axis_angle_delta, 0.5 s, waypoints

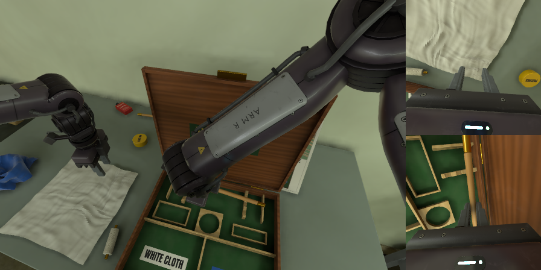R 430 -7 94, 41 -11 -91, 85 -31 42, 11. L 494 325 102, 0 0 -100, 100 0 0, 36. Base. Head 0 46. Camera 136 3 621, 70 0 -72, 0 -100 0

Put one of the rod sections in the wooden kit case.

right position: 2.7 -0.6 -4.4; rotation: -0.52 -0.36 0.77 5.6; gripper: 0.8
left position: 0.1 -0.1 0.0
base: 0.0 0.0 0.0
head: -0.2 0.0
